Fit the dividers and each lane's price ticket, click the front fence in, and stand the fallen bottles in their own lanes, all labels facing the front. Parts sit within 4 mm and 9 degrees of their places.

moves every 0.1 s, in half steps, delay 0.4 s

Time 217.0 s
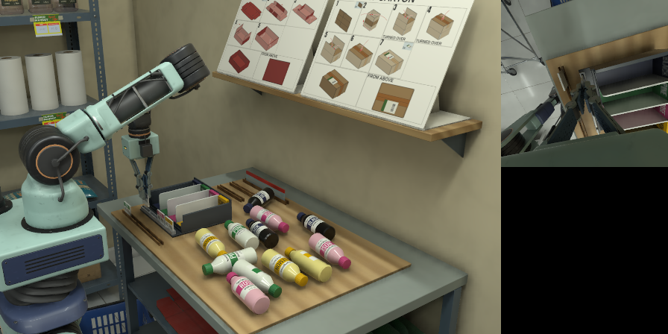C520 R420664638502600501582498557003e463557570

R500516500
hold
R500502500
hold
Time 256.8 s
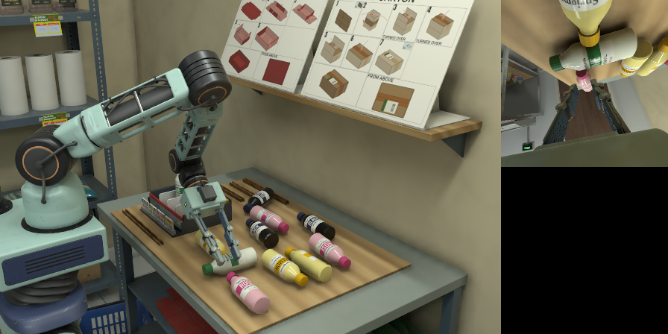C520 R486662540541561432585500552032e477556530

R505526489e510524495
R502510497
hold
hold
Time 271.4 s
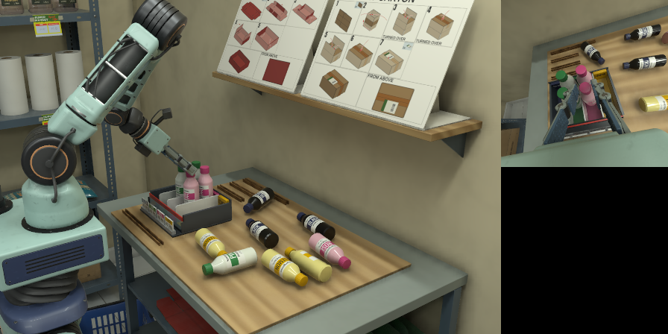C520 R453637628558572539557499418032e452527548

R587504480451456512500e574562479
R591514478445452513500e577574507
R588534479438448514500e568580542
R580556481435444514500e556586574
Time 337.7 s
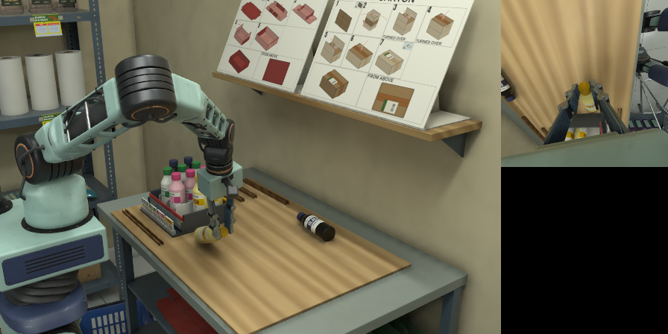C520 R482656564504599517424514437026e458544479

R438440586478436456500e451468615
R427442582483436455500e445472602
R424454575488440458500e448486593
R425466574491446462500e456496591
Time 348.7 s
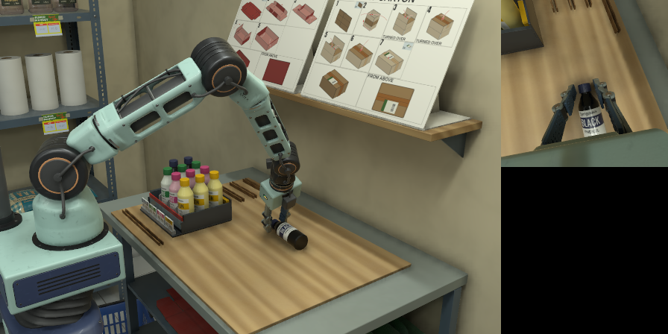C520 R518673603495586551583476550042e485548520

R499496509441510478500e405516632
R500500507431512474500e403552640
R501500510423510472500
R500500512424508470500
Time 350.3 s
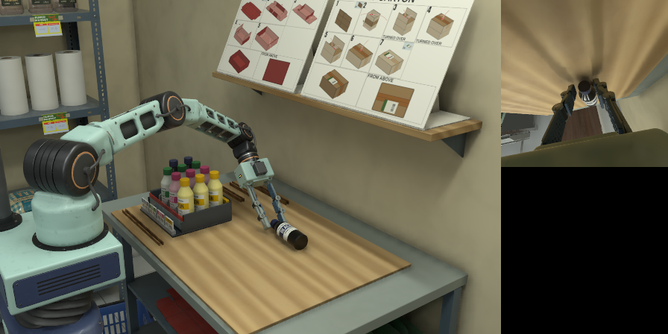C520 R517671608537570439586499552042e445587585

hold
hold
hold
hold
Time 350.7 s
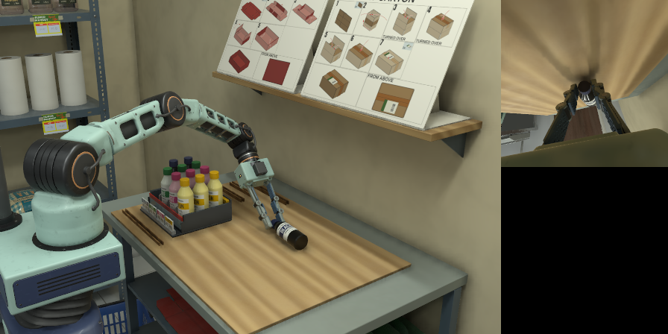C520 R517671608537570439586499552026e445587585

Re512500496
hold
R501490503507506500500e513476489
R501478505519512500500e512444488
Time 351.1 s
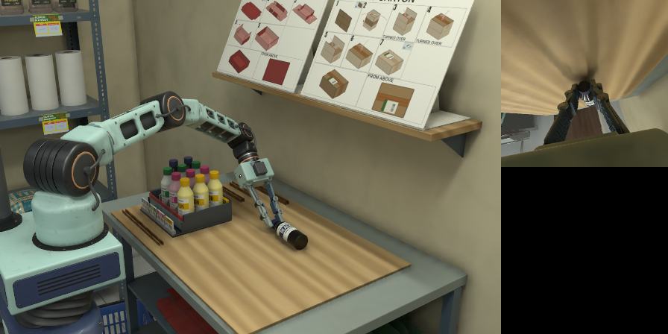C520 R517671608537570439586499552026e445587585

R504458509538520500500
R504438512555530498500
R502424508567536498500
R500422496571538499500
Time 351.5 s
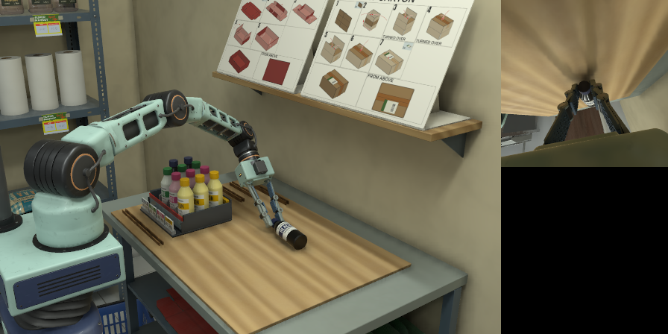C520 R517670609536572441587497549026e448585583

R495416485568538499500
R492404479564536499500
R489394479552530499500
R485388482538522500500
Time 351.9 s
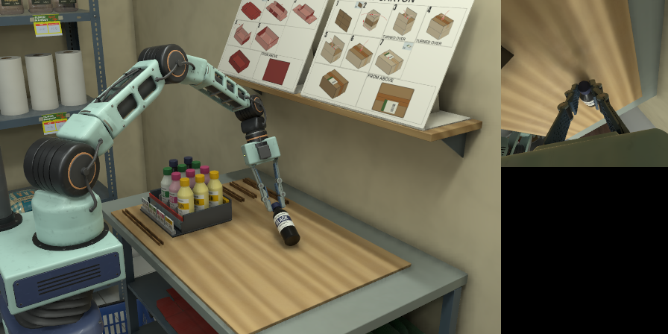C520 R518657610526592472595480523026e449555574

R482382487531518500500
R478382486529516499500
R465390495531516500500
R443402510531518500500
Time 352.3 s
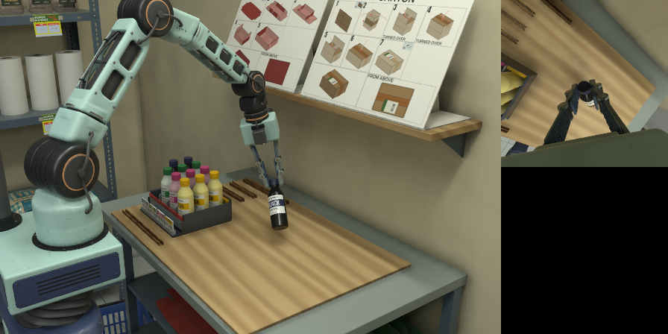C520 R516637606525596510597476489026e446525550

R419428525529516499500
R402458538524512498500
R395480546519510500500
R395490549518510502500
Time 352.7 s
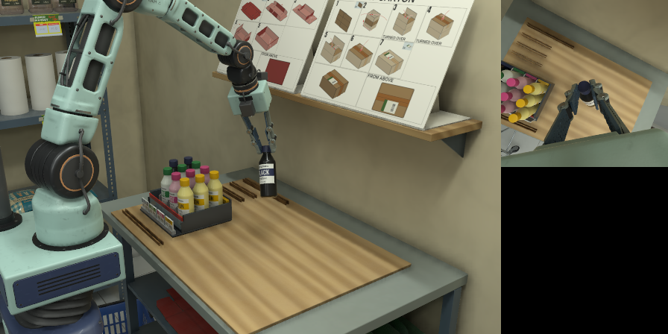C520 R510612604528591530594481471026e435511531

R392492551518510502500
R390492550518510502500
R390492550516508500500
R392494551516508500500
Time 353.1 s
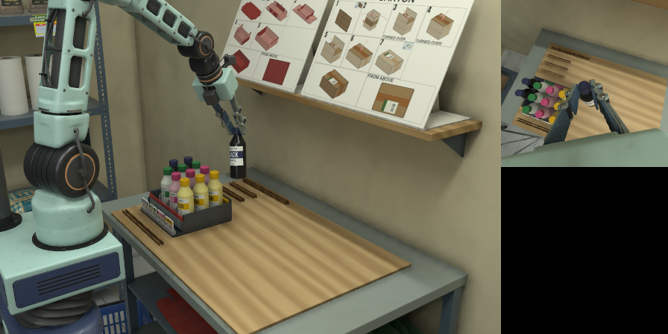C520 R488604613532584543590486459026e421505520

R393498552515508502500
R395502553512508503500
R397504554511506502500
R398504555511504502500
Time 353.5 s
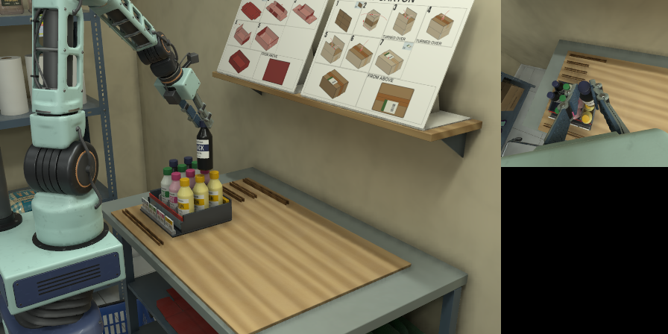C520 R464602624536578552587492452026e413504516

R413504547509504501500
R439502535
R464502520503500502500
R489500507
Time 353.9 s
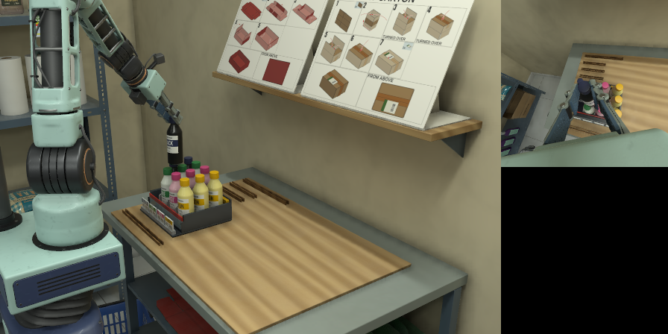C520 R441602636538573557585497447026e409504521

hold
R501498498
hold
R501512498501502498500
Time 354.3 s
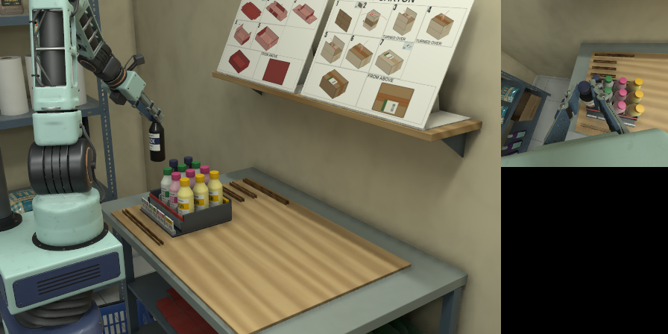C520 R430603643539571559584499446026e406506528

R504532500
R504552500503500499500
R503566499503498499500
R499574497
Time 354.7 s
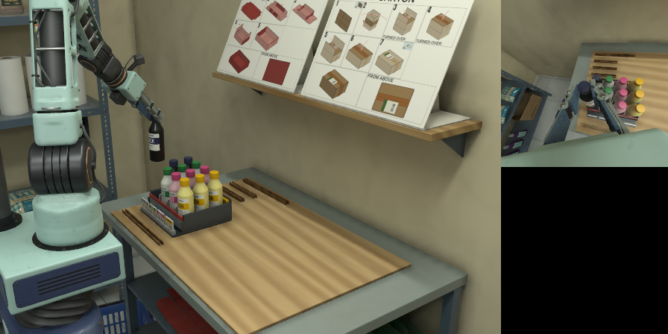C520 R430603643539571559584499445026e406506528

R498578499
R500578500e478528555
R501578498
R499568497
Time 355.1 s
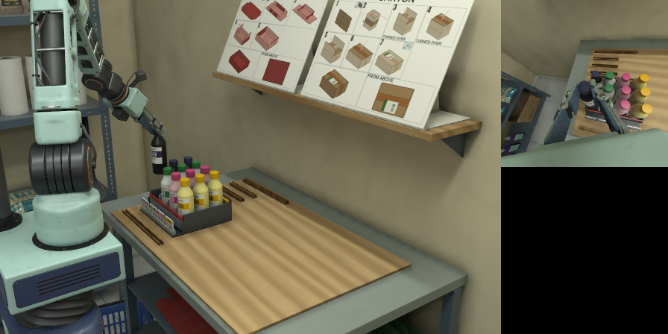C520 R431615643539569561584500446026e404508534

R501554498
R500538500
R498526499
R498514499
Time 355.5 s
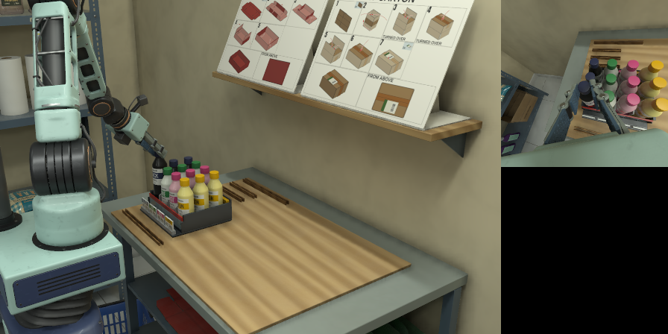C520 R430633643539569561584499446026e400514546

hold
hold
R500500500500500500510
R500500500500500500506
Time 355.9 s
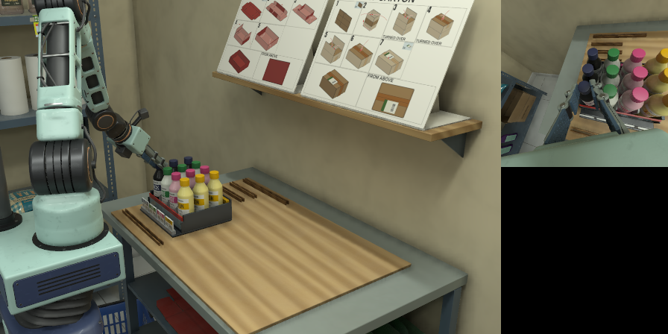C520 R430641643539569561584500446026e400518553

hold
hold
Re511500502
Re521500501
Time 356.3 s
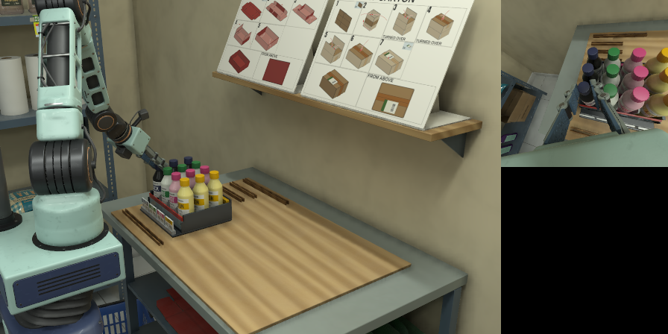C520 R430641643539569561584500446033e401519553

R500496500e523498497
R496480495
R489460487
R475444475
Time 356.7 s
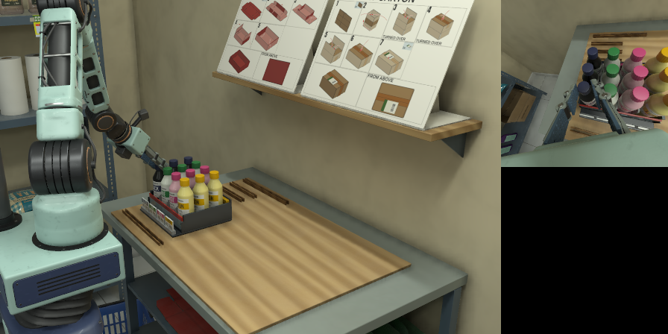C520 R430641643539569561584500446032e401518553

R463436468
R448432462
R440438456
R448452466
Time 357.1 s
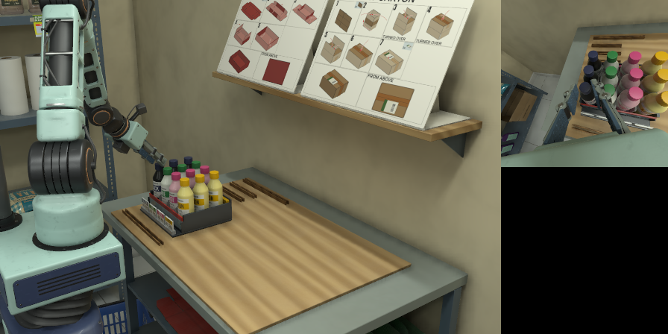C520 R428635641539569561584500446032e404516549

R465468476
R485486491
hold
hold
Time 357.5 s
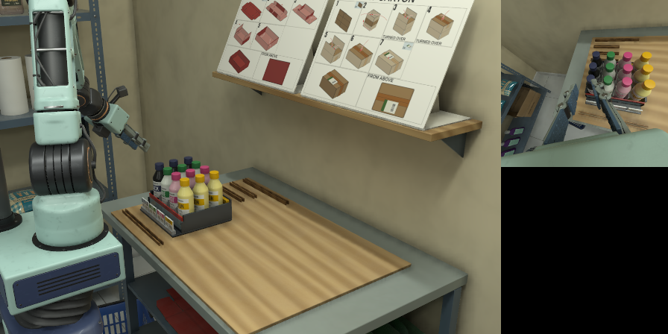C520 R417621633539569561584500446032e402508534

hold
R500500500
hold
hold
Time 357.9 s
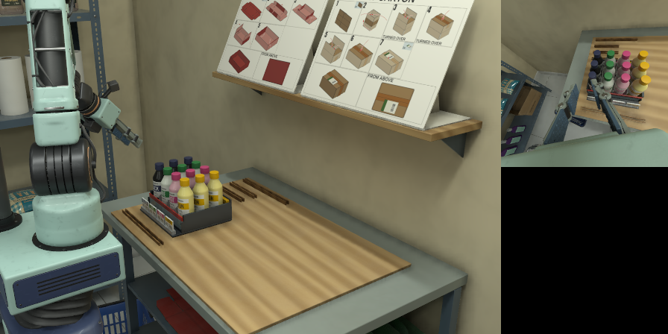C520 R414618631539569561584500446032e402507529

hold
hold
hold
hold
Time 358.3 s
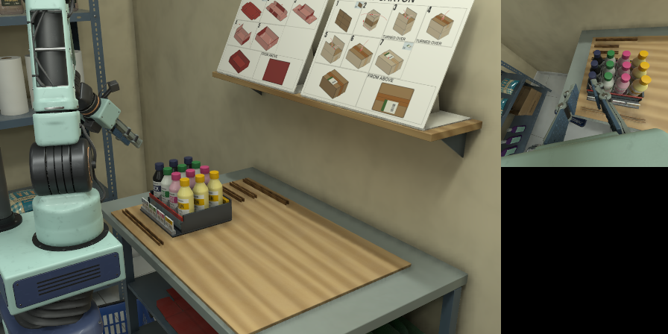C520 R414618631539569561584500446032e402507529

hold
hold
hold
hold
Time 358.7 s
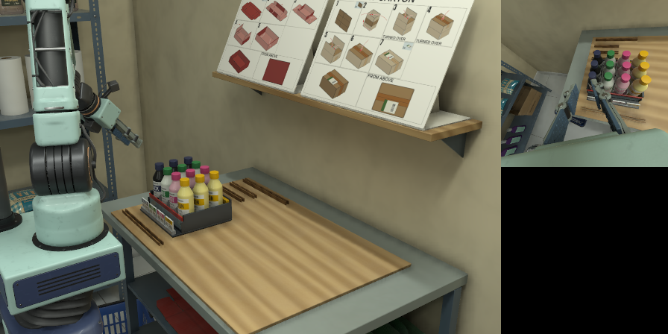C520 R414618631539569561584500446032e402507529

done
